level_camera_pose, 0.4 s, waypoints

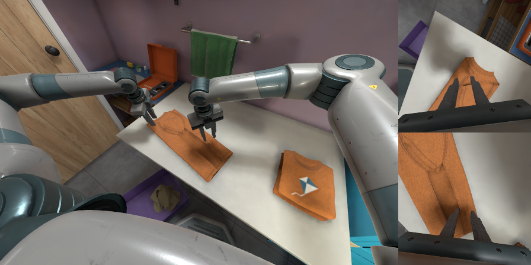R 47 492 384, 16 98 10, 93 -18 31, 36. L -242 501 500, 8 98 21, 0 -21 98, 36. Base. Head 18 50. Camera 573, 0 77 64, 100 0 0
R512623346516598510593482531036 L440625375508598521500479598036 B500500500 E500500

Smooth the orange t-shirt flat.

R507621355511599505599489509036 L436624378503599514469488594036
